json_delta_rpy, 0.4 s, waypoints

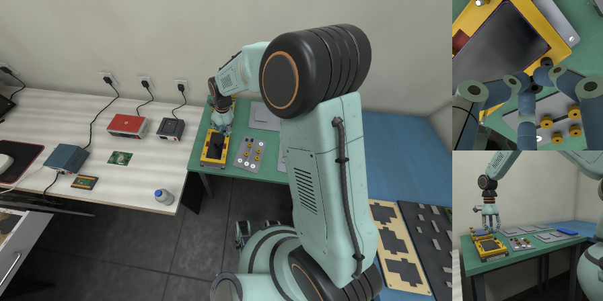R 477 223 912, 0 0 -100, 14 -99 0, 8, tips 0 -6 146, 14 7 147, -14 7 147. Base. Camera 39 210 1503, 49 0 -87, -1 -100 0

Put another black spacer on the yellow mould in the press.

{"arm": {"position": {"x": 23.9, "y": 74.8, "z": -8.9}, "rotation": {"roll": 0.2, "pitch": -0.1, "yaw": 0.0}, "grip": 0.00, "thumb": {"thumb_x": 0.0, "thumb_y": 2.3, "thumb_z": -1.1}, "index": {"index_x": -5.1, "index_y": -2.1, "index_z": -2.0}, "middle": {"middle_x": 5.7, "middle_y": -2.2, "middle_z": -1.9}}}
